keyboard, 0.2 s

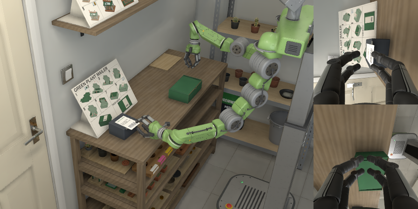R 258 1165 2262, -3 99 -10, 88 -2 -47, 6, tips 19 -11 147, 18 11 147, -18 11 147, -18 -11 147. L -54 1201 1645, -70 17 69, 14 99 -9, 26, tips 18 21 147, 18 -21 146, -18 -21 147, -18 21 147. Base. Camera 1306, 1 55 84, 100 -2 0

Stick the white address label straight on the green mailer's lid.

L> a13 f20 w9
